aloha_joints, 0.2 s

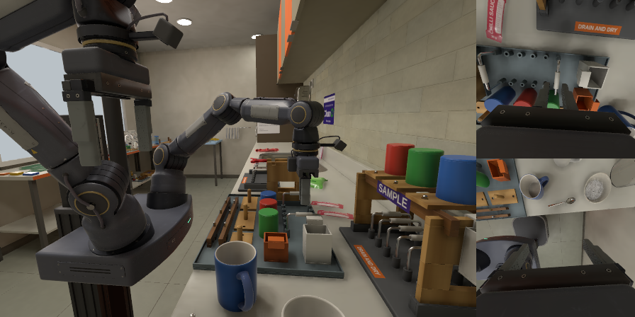R joints -18 -19 -21 96 -27 100 -8, 260 -386 303, 0 0 -100, 0 -100 0, 110. L joints -28 63 12 45 -27 85 40, 563 -84 122, -1 0 -100, 0 -100 0, 24. Torso joints 533. Base. Camera 467 -680 341, -13 98 -18, 99 13 -3
[-0.493, 1.106, 0.212, 0.793, -0.475, 1.485, 0.706, 0.22, -0.313, -0.335, -0.368, 1.669, -0.478, 1.751, -0.133, 1.00, 0.533, 0.000, 0.000, 0.000]

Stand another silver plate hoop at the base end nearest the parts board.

[-0.494, 1.125, 0.210, 0.792, -0.476, 1.461, 0.710, 0.22, -0.313, -0.336, -0.367, 1.669, -0.477, 1.752, -0.132, 1.00, 0.533, 0.000, 0.000, 0.000]
